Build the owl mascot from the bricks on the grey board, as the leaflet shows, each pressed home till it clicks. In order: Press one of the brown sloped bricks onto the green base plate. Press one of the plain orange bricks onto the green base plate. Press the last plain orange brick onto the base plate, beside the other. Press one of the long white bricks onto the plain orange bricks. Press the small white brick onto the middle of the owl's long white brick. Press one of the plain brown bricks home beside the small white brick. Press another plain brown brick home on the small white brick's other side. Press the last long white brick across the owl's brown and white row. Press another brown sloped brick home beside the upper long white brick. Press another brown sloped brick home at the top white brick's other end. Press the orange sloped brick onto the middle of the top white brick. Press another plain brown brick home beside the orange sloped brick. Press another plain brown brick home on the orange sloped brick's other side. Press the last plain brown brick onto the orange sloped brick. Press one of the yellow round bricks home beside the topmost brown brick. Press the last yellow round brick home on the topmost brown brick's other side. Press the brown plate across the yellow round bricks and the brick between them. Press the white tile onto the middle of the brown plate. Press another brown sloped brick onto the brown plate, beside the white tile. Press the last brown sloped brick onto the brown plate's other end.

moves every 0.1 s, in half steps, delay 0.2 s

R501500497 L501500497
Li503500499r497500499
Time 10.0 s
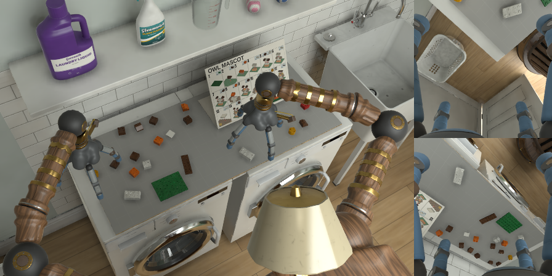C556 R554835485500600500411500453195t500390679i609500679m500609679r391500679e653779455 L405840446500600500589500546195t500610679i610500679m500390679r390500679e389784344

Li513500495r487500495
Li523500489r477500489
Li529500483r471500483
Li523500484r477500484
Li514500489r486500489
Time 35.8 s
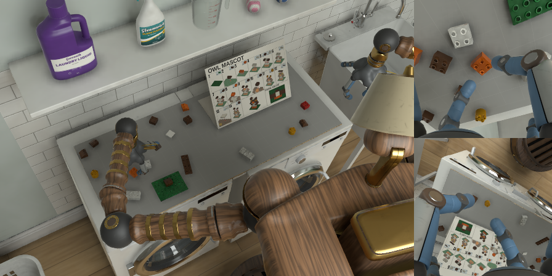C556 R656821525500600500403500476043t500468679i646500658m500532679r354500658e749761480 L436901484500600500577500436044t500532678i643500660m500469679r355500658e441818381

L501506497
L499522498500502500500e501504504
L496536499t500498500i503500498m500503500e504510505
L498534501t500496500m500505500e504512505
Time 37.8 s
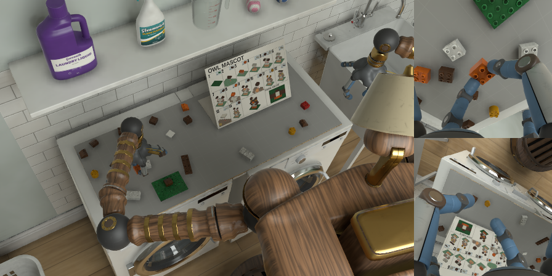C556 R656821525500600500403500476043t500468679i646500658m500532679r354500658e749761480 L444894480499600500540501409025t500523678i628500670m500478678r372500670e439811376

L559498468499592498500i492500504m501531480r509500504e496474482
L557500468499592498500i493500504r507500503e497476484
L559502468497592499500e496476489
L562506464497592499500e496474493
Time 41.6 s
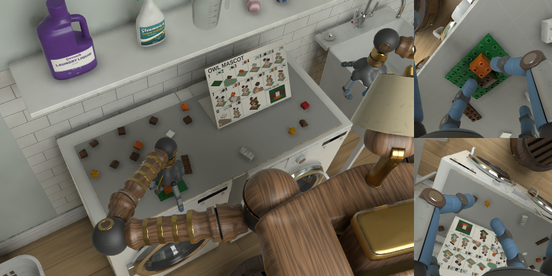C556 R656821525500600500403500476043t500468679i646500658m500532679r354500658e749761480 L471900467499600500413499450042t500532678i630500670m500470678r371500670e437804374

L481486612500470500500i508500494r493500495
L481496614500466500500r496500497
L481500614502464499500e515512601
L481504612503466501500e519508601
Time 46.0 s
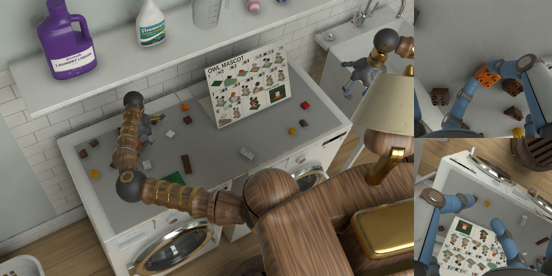C556 R656821525500600500403500476043t500468679i646500658m500532679r354500658e750761480 L438904522500600500588500452025t500523678i637500665m501478678r364500665e447817418

L565456423500522500500i492500505r508500505e476484428
L576478411500528500500i492500505r508500505e480494422
L580492406499532498500i492500504m500531480r509500505e485500425
L582496405497534499500i494500503r509500504e490504427
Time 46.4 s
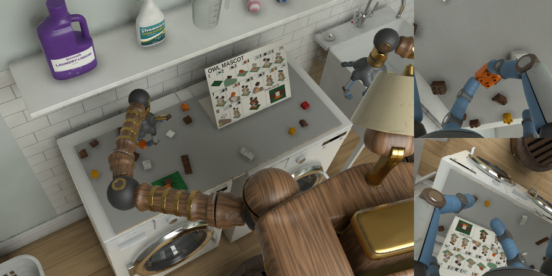C556 R656821525500600500403500476043t500468679i646500658m500532679r354500658e750761480 L449893509499600501581501441025t500523678i627500671m500478678r373500671e441813403

L583502407497536499500i496500502r507500503e494504430
L583506407497534497500i495500502r505500502e495502436
L583510407497532497500e499504439
L578518411497528499500e501504445
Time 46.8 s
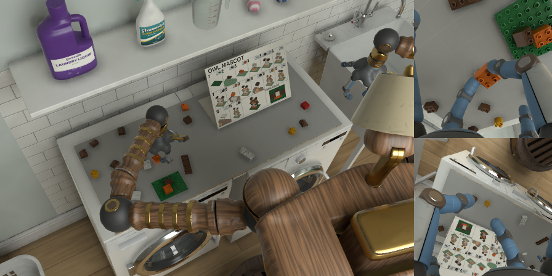C556 R656821525500600500403500476043t500468679i646500658m500532679r354500658e749761480 L466892489498600501563502422025t500523678i620500675m500478678r383500676e439813386

L562534428499520498500
L543550452499512498500
L521550476497506497500
L508540491
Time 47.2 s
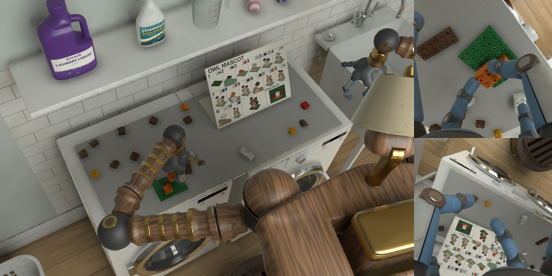C556 R656821525500600500403500476043t500468679i646500658m500532679r354500658e749761480 L481897472499600502548502412025t500523678i616500677m500478678r384500677e440817376

L501524497
L501508497500500500500
hold
hold
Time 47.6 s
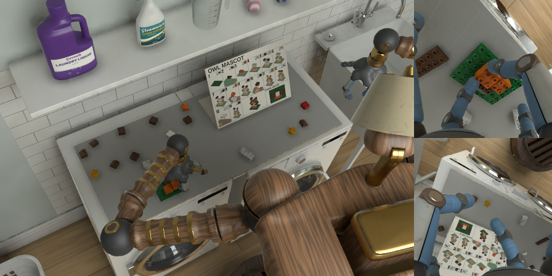C556 R656821525500600500403500476043t500468679i646500658m500532679r354500658e749761480 L482905470500600500547500412025t500523678i616500677m500478678r384500677e441819376

L496504499495498497500
L489508499492498494500
L494508500
L497506499
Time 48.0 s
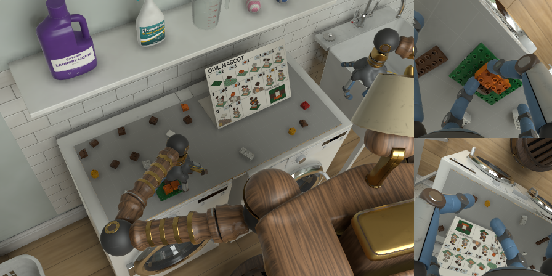C556 R656821525500600500403500476043t500468679i646500658m500532679r354500658e749761480 L482905470501600498547498412025t500523678i616500677m500478678r384500677e441819377

L501506497
L501506497
L502508499
L500512500
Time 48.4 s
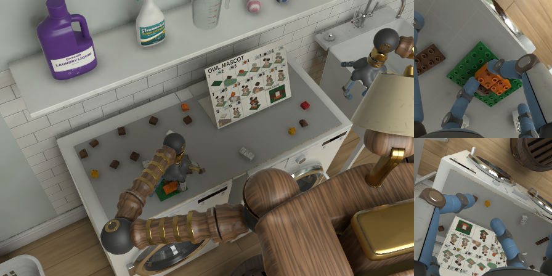C556 R656821525500600500403500476043t500468679i646500658m500532679r354500658e749761480 L481906470502600497547496412025t500523678i616500677m500478678r384500677e441820377

L499518498
L499522498
L499520498
hold
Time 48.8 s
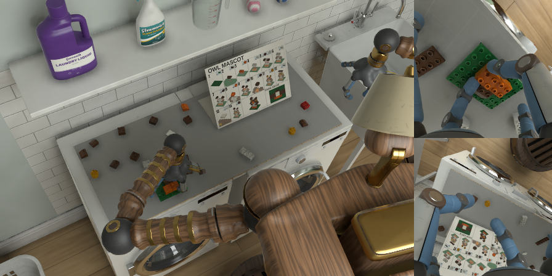C556 R656821525500600500403500476043t500468679i646500658m500532679r354500658e749761480 L481907470502600497547496412025t500523678i616500677m500479677r384500677e442821377

hold
L499510498t500489494m500517491
L499502498t500499500m500501500e497492503
L499500498t500501500m500499500
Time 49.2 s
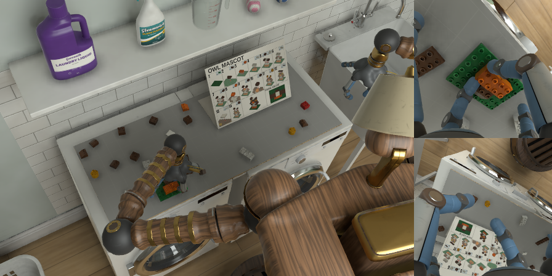C556 R656821525500600500403500476043t500468679i646500658m500532679r354500658e749761480 L481908470502600497547496412025t500523677i616500677m500479677r384500677e442821377

L499500496t500501500m500499500
L499498496t500501499m500498499
L499492498t500502499i502500499m500497499r498500499
L501478497t500506500i513500493m499493500r487500493
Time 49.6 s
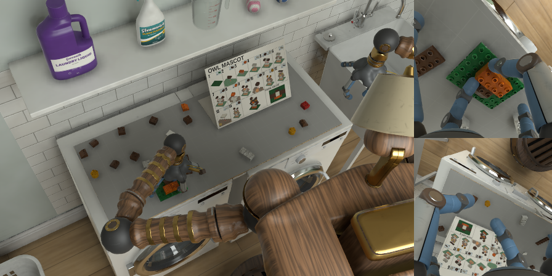C556 R656821525500600500403500476043t500468679i646500658m500532679r354500658e749761480 L481907470502600497547496412030t500526678i616500677m501477678r384500677e441820377

L502468493i520500489m499493502r483500491
L505474465t500503501i520500488r478500487
L507490441t500501501i517500488m500497501r483500489
L505504452i511500491r488500491
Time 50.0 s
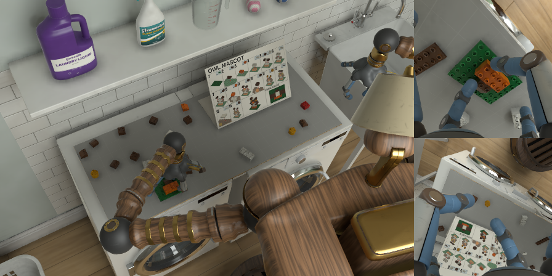C556 R656821525500600500403500476043t500468679i646500658m500532679r354500658e749761480 L481902469502600497547496412041t500531678i631500669m500470678r371500670e440817374

L502512480r493500494
L502516499i504500497r495500496
L501516502i502500498
L502518499i501500499
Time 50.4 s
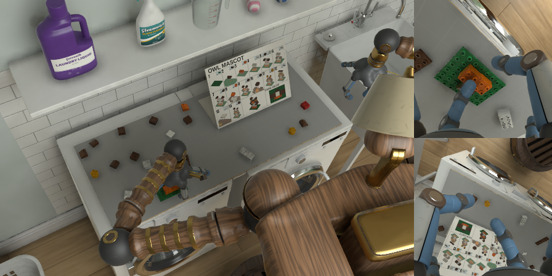C556 R656821525500600500403500476043t500468679i646500658m500532679r354500658e749761480 L482903461502600497547496412044t500532679i644500659m500469679r356500659e441818368

L501520496
L503516495m501497503
L503516495m501496503
Lm502495504
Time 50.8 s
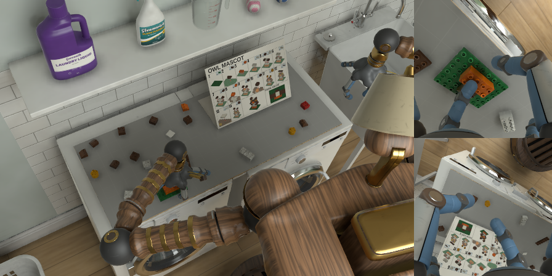C556 R656821525500600500403500476043t500468679i646500658m500532679r354500658e749761480 L482904462501600498547498412041t500532679i645500658m499471676r354500657e442819368

hold
Lm502494505
Lm502493505
L503512495m502492505
L503490497m503491505e494484515
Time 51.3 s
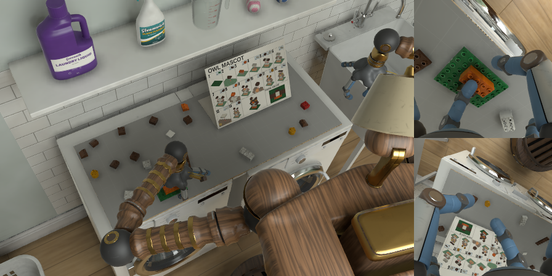C556 R656821525500600500403500476043t500468679i646500658m500532679r354500658e749761480 L482904462500600499547499412041t500532679i646500658m499472677r354500658e442819368

L511468501495502497500
L540456525497512499500m502494503
L573458547499524498500m499502498
L594472561500534500500m498505497
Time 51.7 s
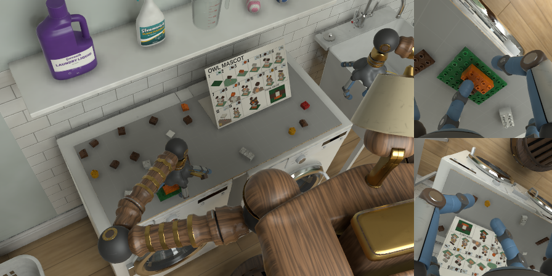C556 R656821525500600500403500476043t500468679i646500658m500532679r354500658e749761480 L485898464501600497544497410049t500532679i646500658m502463682r354500658e440815372

L602486565500542500500e503496630
L602494565500546500500e511494633
L602496565502548499500e520498630
L604500564504552499500e532504626
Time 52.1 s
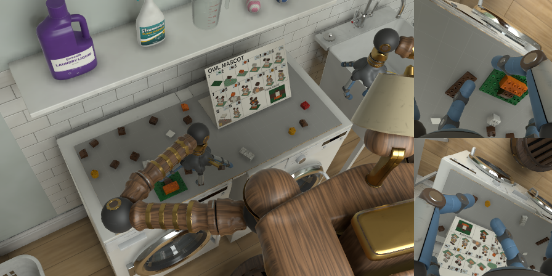C556 R656821525500600500403500476043t500468679i646500658m500532679r354500658e749760480 L507894478500600496515496401045t500532679i646500658m500468679r354500658e441815400

L601502563504552499500e539500622
L601502563504552499500e546498619
L600504566504550499500e554498617
L600508566504546499500e560500611
